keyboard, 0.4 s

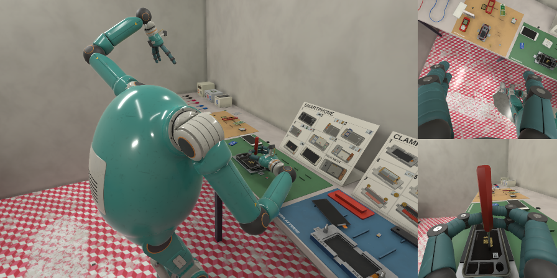R 212 532 1029, -40 -4 91, 91 2 40, 9, tips 0 -14 128, 12 12 130, -12 13 130. L -237 148 1347, 31 91 29, 70 -1 -71, 126, tips 0 75 145, 12 -74 147, -12 -74 147. Base. Camera 626, -1 42 91, 100 2 0

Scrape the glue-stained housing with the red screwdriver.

R> a3 r1 w5 x9
